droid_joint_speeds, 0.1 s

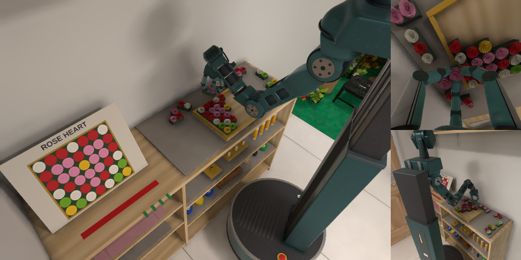R joints 14 26 98 -35 -100 -132, 505 -170 873, 1 0 -100, -25 97 0, 25, tips 0 -21 153, 18 11 152, -18 10 152. Torso joints 641. Base. Camera 129 765 1731, 29 -58 -76, -89 -45 0

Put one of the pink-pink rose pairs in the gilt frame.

[0.12, -0.48, 0.65, -0.32, -0.35, 0.30, 0.93, 0.000, 0.000, 0.000, 0.000, 0.000, 0.000, 0.000, 0.000, 0.000, 0.000, 0.000, 0.000, 0.00]
